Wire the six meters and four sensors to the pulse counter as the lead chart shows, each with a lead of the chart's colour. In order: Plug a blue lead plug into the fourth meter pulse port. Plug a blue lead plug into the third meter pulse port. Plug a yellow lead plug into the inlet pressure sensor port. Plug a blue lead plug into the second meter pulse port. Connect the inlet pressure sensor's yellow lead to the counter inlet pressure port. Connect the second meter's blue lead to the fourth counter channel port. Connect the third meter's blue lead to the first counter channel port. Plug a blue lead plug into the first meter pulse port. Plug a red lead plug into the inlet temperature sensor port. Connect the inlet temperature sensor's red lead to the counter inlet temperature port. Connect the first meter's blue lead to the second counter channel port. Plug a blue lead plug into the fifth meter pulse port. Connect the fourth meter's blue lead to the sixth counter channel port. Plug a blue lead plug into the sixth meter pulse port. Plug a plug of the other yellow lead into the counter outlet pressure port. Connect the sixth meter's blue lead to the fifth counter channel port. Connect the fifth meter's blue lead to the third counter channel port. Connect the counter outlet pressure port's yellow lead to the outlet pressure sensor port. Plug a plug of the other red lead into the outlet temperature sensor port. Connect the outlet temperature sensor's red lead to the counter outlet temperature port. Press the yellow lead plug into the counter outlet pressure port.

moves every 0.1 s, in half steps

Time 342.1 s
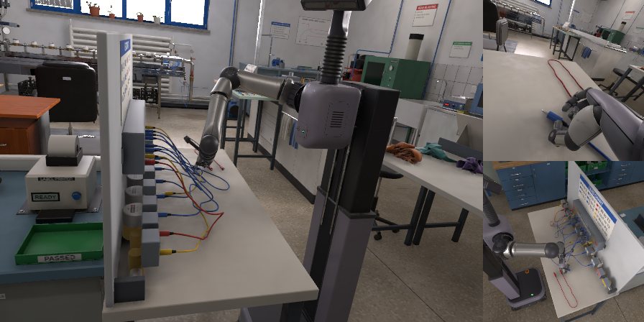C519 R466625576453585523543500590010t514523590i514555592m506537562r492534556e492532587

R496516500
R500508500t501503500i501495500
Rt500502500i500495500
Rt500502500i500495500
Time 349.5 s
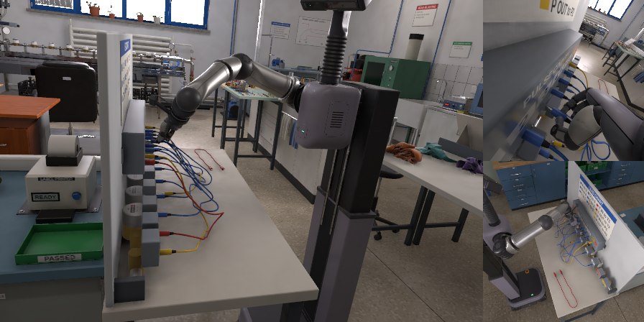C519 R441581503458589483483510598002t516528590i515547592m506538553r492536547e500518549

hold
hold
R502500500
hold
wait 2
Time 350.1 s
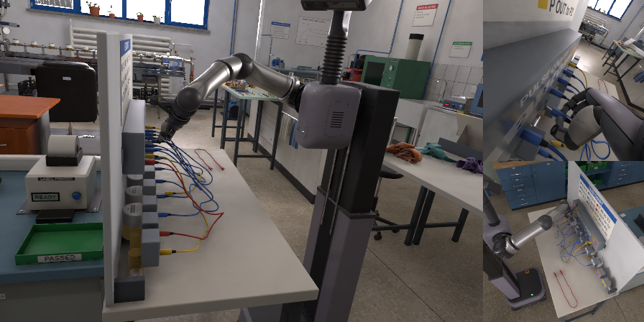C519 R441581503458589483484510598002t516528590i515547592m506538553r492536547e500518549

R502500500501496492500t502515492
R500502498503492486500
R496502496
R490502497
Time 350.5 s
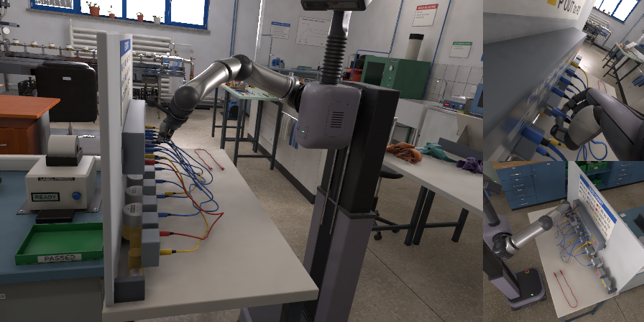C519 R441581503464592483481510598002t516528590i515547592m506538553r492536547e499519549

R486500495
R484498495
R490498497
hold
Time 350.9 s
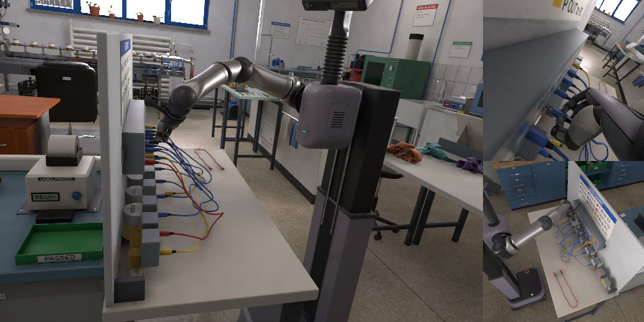C519 R439581503464592483481510598002t515528590i515547592m506538553r492536547e499521547

hold
R500500498
R506500502
R512500501
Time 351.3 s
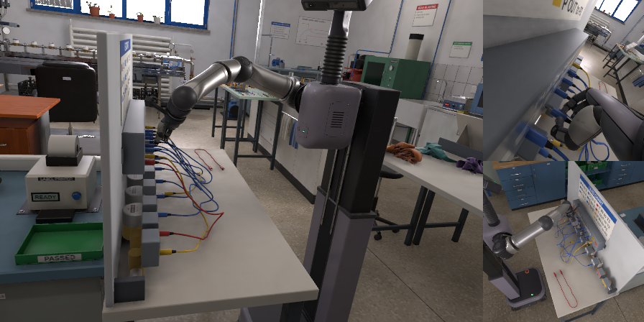C519 R439581503464592483481510598002t515528590i515547591m506538553r492536547e499520548

R516498503
hold
hold
R504498502500500498500
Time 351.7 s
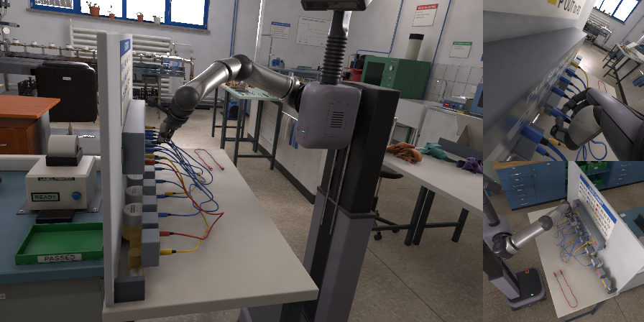C519 R441581503464592483481510598002t515528590i515547591m506538553r492536547e499519549

hold
hold
hold
R504494498498498506500
R502492496497496510500
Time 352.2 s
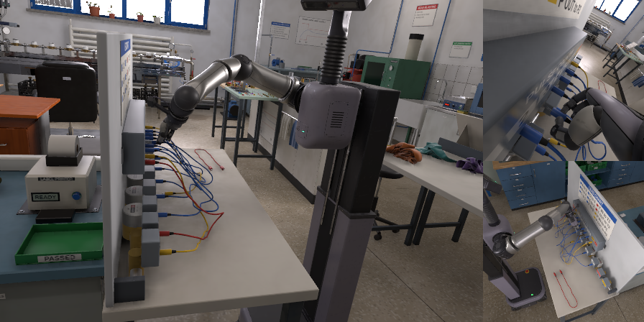C519 R441581503464592483480511597002t515528590i515547591m506538553r492536547e499518549

R498492496499496510500
R492494497
R486498495
R484498495
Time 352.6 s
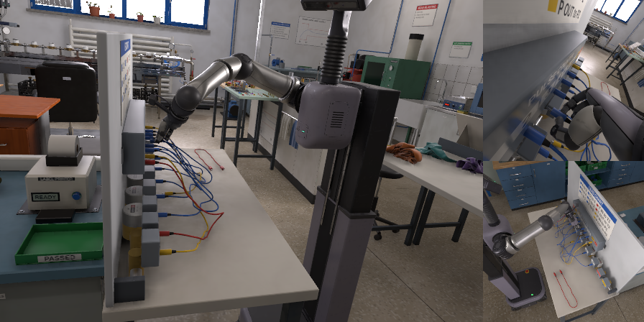C519 R440580503460590482478510597002t515528590i515547591m506538553r492536547e500518549

R488498497
hold
R498498498
hold
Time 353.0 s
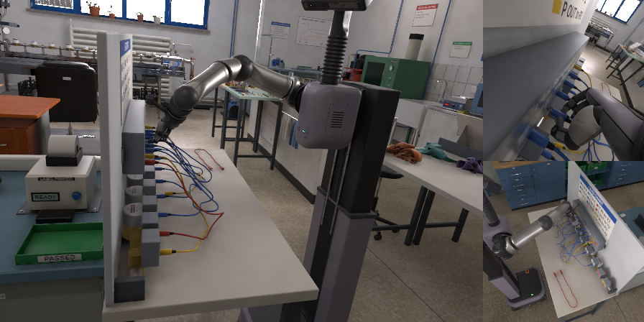C519 R438580502461590482478510597002t515528590i515547591m506538553r492536547e500519548

hold
R494500496t503521487i505480484
R490500495t503522486i505479483
R485500493t503523486i505478482
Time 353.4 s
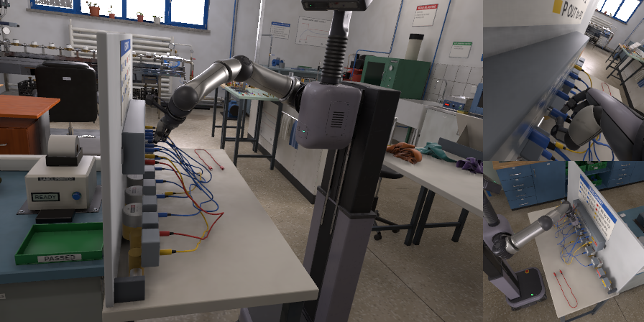C519 R438580502460590482478510597002t515528590i515547591m506538553r492536547e500520548

R481500491
R481500491
R481500491i506477481
R481500491
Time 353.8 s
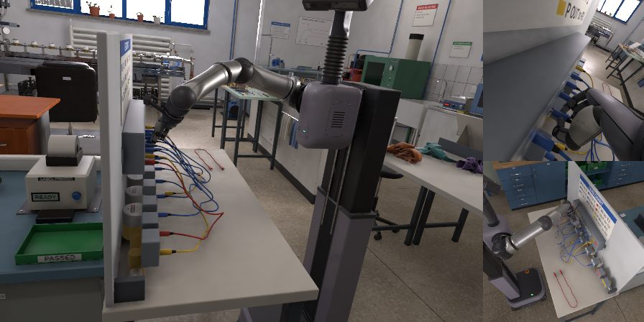C519 R437580502460590482479510597001t513529590i515548592m506538553r492536547e500522546

R481502491
R481502491t506522484
hold
R496500496
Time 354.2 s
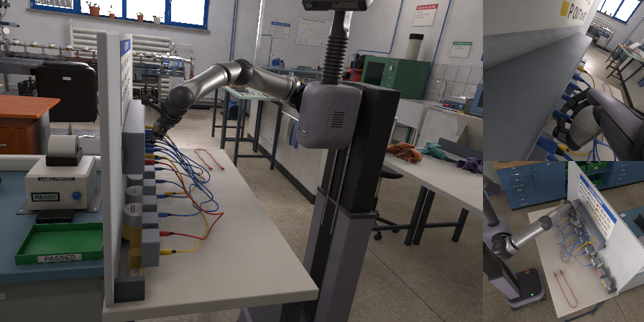C519 R435581502460590482479510597001t512530590i515548592m506538553r492536547e500523545

R502500500
R506500502
R508500503
R508498503
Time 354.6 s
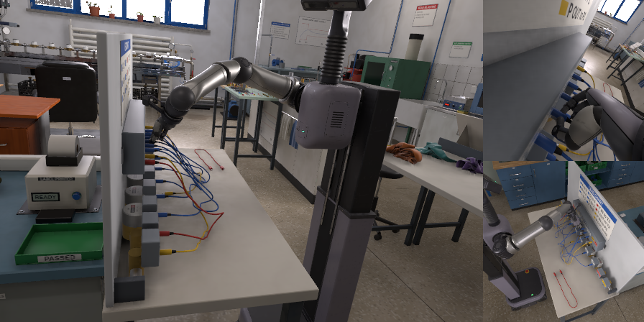C519 R436581502460590482478510597001t514529590i515547592m506538553r492536547e499521547

hold
R506498502
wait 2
R504498502t501513493i503487492
R502498500t499500500i500499500
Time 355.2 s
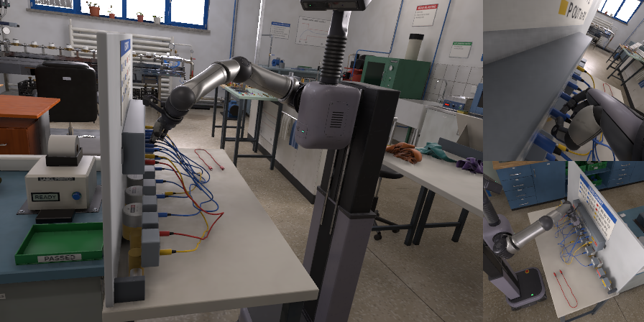C519 R436581502460590482478510597002t515529590i515547592m506538553r492536547e499520548

Rt500498500i500501500
R504496500t501497500i500503500
R508490501t501497499i500504499
R518478505t500493499i499509499m500499502r500499502
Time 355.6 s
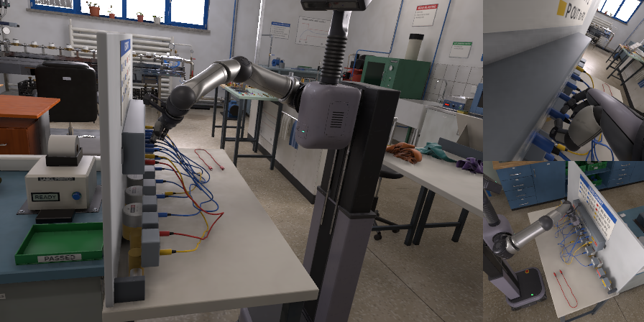C519 R437580502460590482478510597007t515525590i515551592m506538553r492536547e499520548

R537454509t500495500m500500505r500499504
R555436518t499498500i499505500m500500505r500499504
R564438532m500500505r500499505
R567456547m499500504r500499504
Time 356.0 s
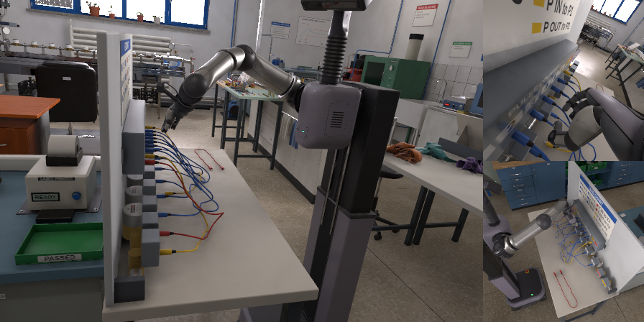C519 R446570506460590481478510597013t514522590i514557592m506538558r492534552e501511554

R559494568m499499504r500499504
R552526585m500499503
R547550595m500499502
R545558599
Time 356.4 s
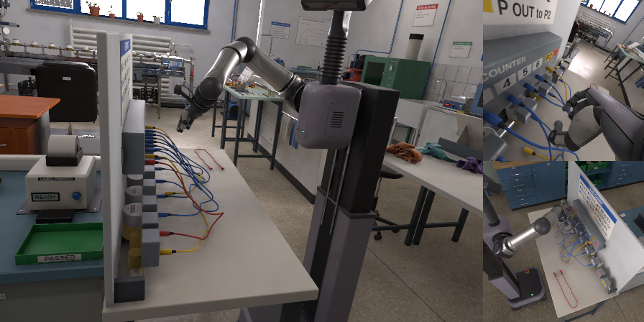C519 R455575521460590481478510597012t514522590i514557592m505536562r492534555e502504568

R545560599
R547560597
R545558597502496498500
R545558599504492498500
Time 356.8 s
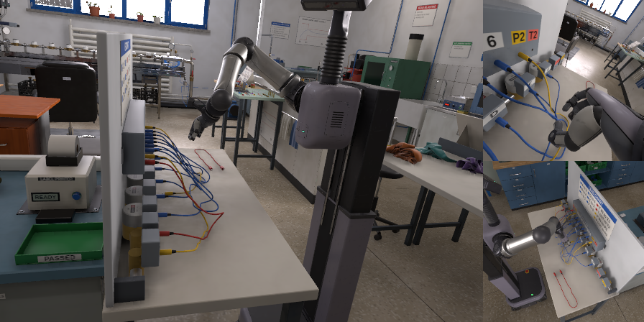C519 R463586539461590481477510597012t514522590i514557592m505536562r492534555e502504582

R545560599508486495500
R545560597510482495500
R545560597512480495500
R543558595510480495500
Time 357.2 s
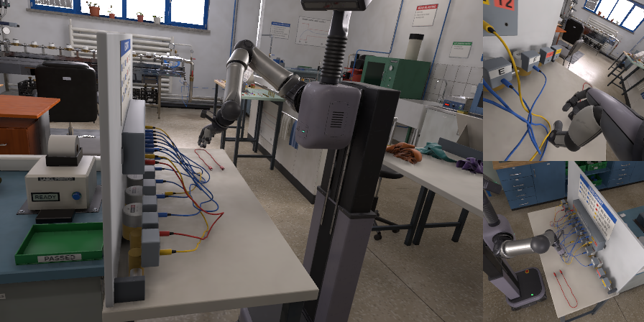C519 R471597557465592482466506594012t514522590i514557592m505536562r492534555e504506595

R538556590512482495500
R528552578512482495500
R498546550510484497500
R469538520506488498500
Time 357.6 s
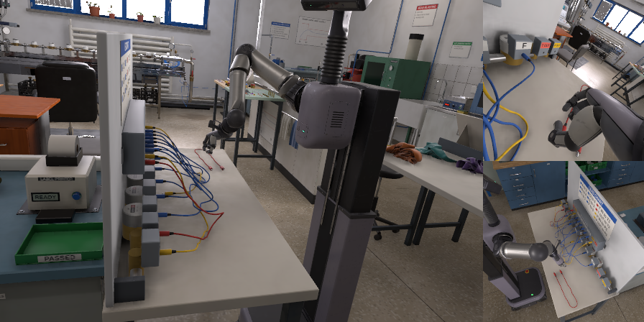C519 R473606570469594483456501590012t514522590i514557592m505536562r492534555e505509603

R458528501504494500500
R463516493
R479508493
hold
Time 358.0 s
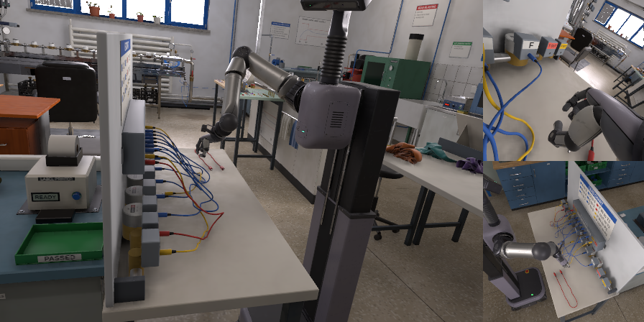C519 R468610569470594484455500589012t514522590i514557592m505536562r492534555e503512601

hold
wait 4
R500498496
hold
hold
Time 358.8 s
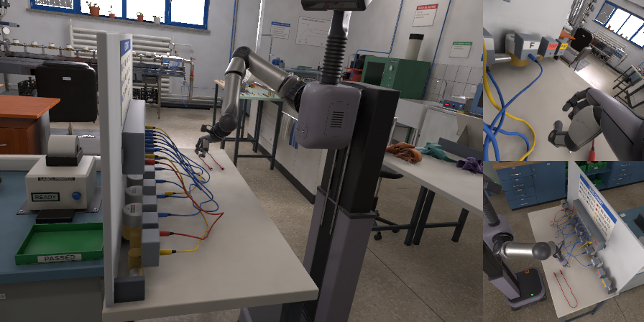C519 R467610569469594484455500589012t514522590i514557592m505536562r492534555e502512600

hold
R489518487500488500500i500499500
R476538476500478500500t501503500i501496499r500500499
R463554464502472500500t500501501i500499500r500500501
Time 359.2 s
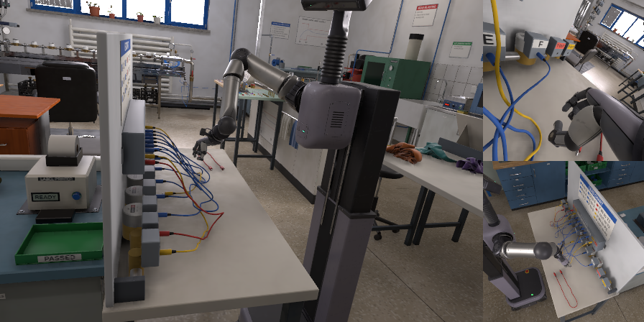C519 R465614566471594482448500585010t514523590i515555591m505536562r492534555e501514599

R459560461502472500500t501504499i501496498m500500499r500500499
R463556460500478500500t500500501i500501500m500500501r500500501
R472548466500484500500t500499500
R480536473m500500501
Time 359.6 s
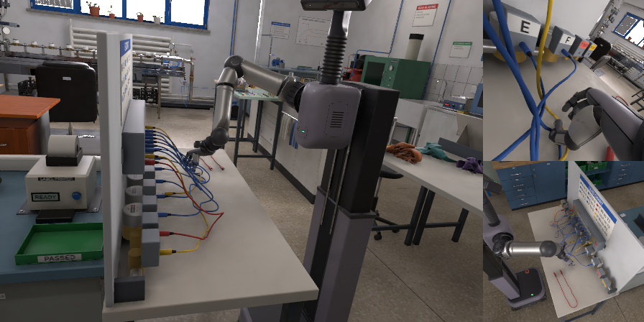C519 R458624560474594479437500578010t514524591i515555591m505536563r492534556e496521592

R487526481t500503500i500497501
R491516489t500504500i500496501
R496510494t500504500i500495500
R500504498t500503500i500495500
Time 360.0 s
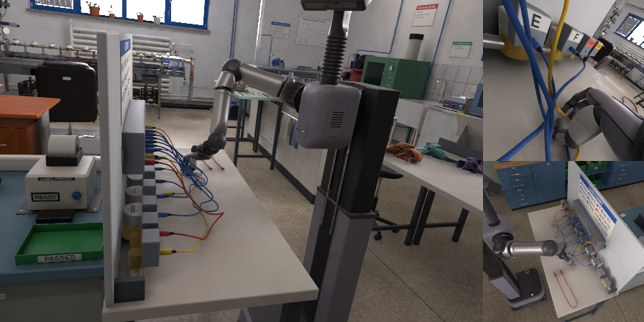C519 R456627558474594479437500577005t514527591i515552592m505536563r492534556e494524589

Ri501495500
Ri501495500
Rt500497500i501495500
Ri501495500
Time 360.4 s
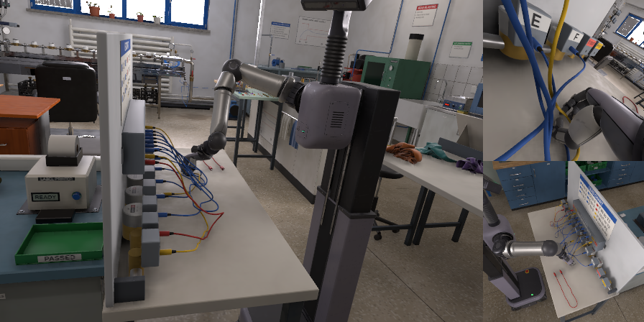C519 R456627558474594479437500577001t515528591i516547592m505536563r492534556e494525589

Ri500495499
Ri500495499
Ri501495498
R502496498t500505498i501496497m500500499r500500499
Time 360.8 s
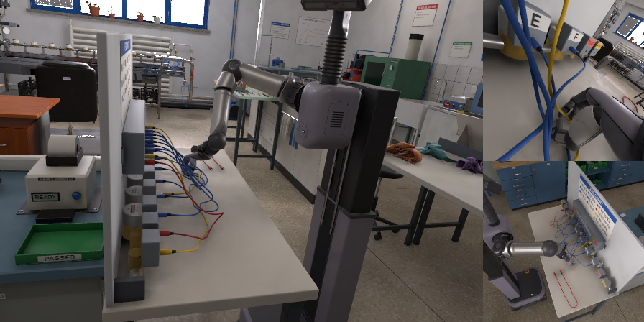C519 R456627558474594479437500577000t515525590i517540591m505536563r492534556e494525589

R502494500t500503500i500498499m500501500
R502490506500502500500t500505500
R503490516500504500500t500504501
R502486534500510500500t500506500
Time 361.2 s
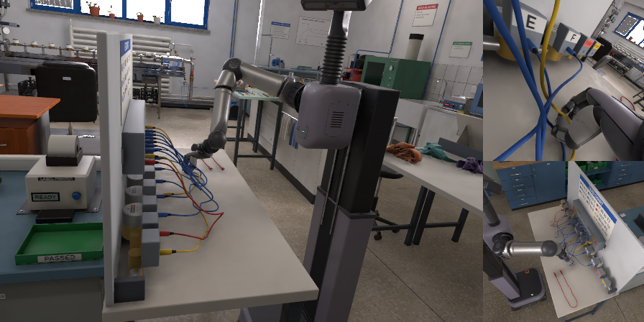C519 R457626560474594479438500578000t515530591i516540591m505537562r492534555e495523590

R502484550500516500500t500506500
R500484562500520500500t500506500
R497488566500522500500t500506499
R495492569500522500500t500506499
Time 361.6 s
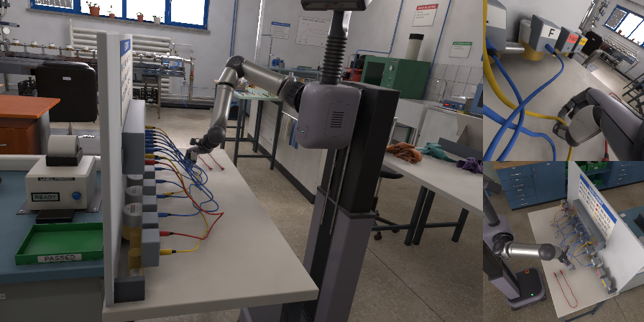C519 R456623571471594482448500585000t514533592i516542592m505537563r492534555e497521596

R493494567500520500500t501506499
R489494567502518500500t501506498
R487496567502518500500t501507498
R485498567500516500500t502508494i502493495m500499499e517504537
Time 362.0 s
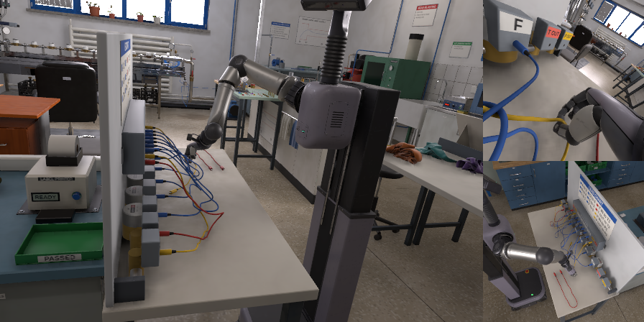C519 R454623584470594486458500591000t514534592i516543592m505537563r492534555e500520602

R485500565500514500500t503515490i503487490m500500497r500500498e517506537
R483500565500512502500t504521483i505481483
R482500561500510502500t504520485i505482484m500500497r500500497
R487498549502508500500m500500497
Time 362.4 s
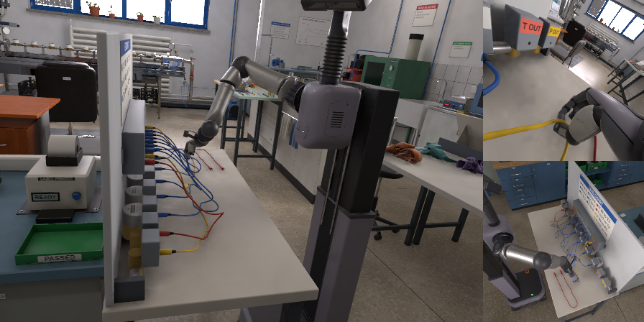C519 R450623595468594488465500594000t514535591i516542592m505537559r492534553e503521609

R492500533502506500500r500500498
R497498516t504520485m500500497r500500498
Rr500500498
Rm500500498r500500498
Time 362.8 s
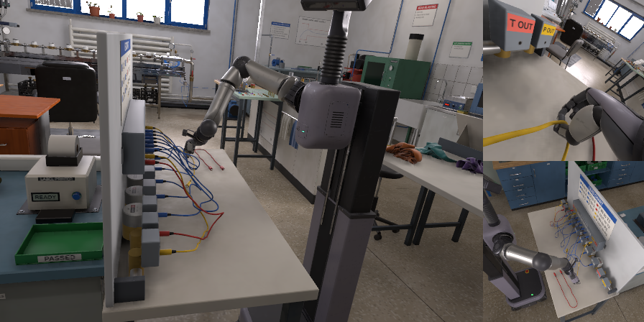C519 R450623598468594489467500594000t514535591i516542592m505537556r492534550e503521610

Rm500500498r500501498
Rm500500498r500501498
Rm500500498r500501498
Rm500501498
R500500502r500501499
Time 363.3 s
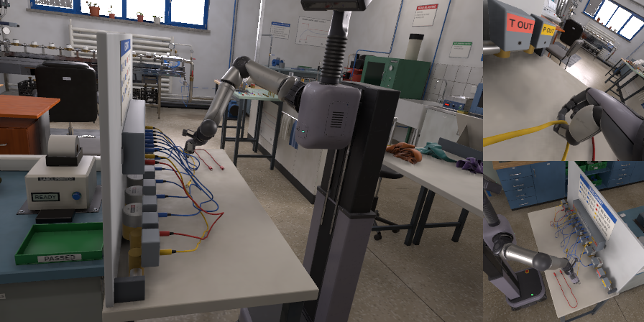C519 R450623598468594489467500594000t514535591i516542592m505537554r492535548e503521610

R498498506
R499498510r500501499
R497496512
R497498514
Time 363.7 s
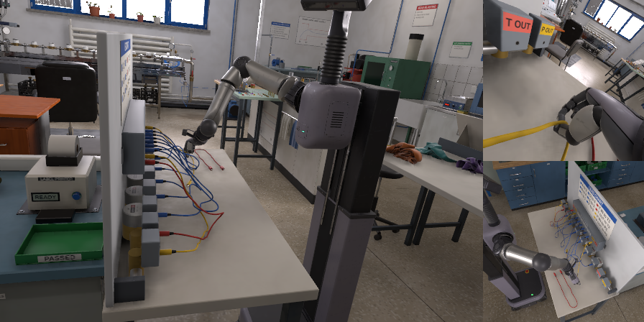C519 R449623600468594489467499594000t514535591i516542592m505538553r492536547e504521610

R497498512
R499498512
R499496512
R497496514
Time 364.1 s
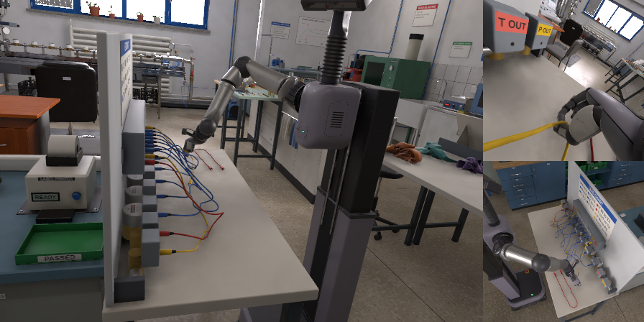C519 R448623602468594489467500594000t514535591i516542592m505538553r492536547e504521612

R497498514
R499498514
R499498514
R497498514
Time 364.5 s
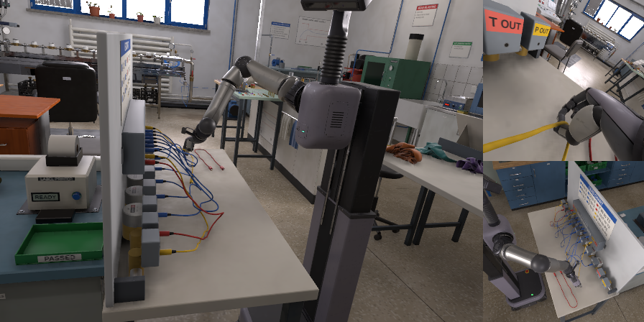C519 R448622605468594489467499594000t514535591i516542592m505538553r492536547e505521613

R497498514
R497498514
R499498514
R499498514
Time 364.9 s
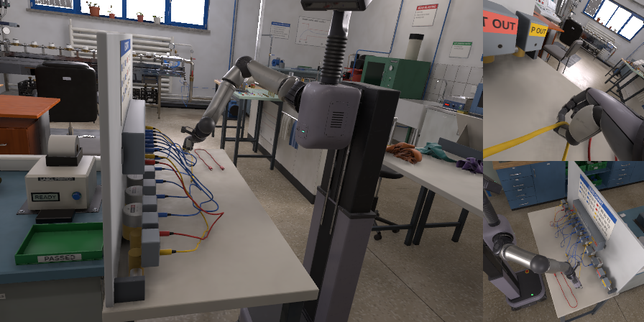C519 R447622607468594489467499594000t514535591i516542592m505538553r492536547e506521613

R499498514
R497498514
R497496514
R499498514
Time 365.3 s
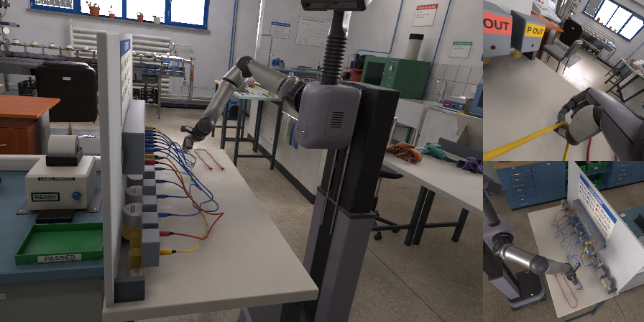C519 R446622609468594489467499594000t514535591i516542592m505538553r492536547e507521614

R499498514
R499498514
R499498516
R499498516
